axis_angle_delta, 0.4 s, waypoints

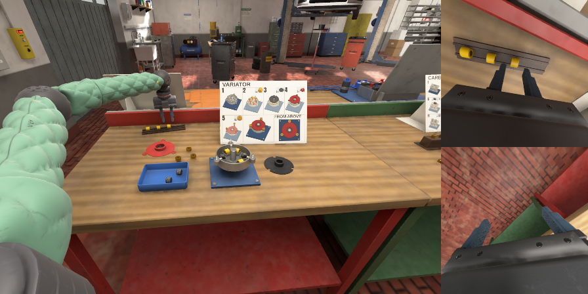R 661 -558 224, 0 0 -100, 0 100 0, 110. L 825 785 64, -1 -1 -100, 70 -71 0, 36. Head 31 32. Camera 139 47 503, 72 43 -54, 51 -86 0

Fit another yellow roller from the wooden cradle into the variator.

right position: -0.1 0.0 0.1; rotation: 0.48 -0.76 -0.44 0.1
left position: 0.5 0.6 -1.0; rotation: 0.58 -0.24 0.78 0.8
head: -0.1 0.0
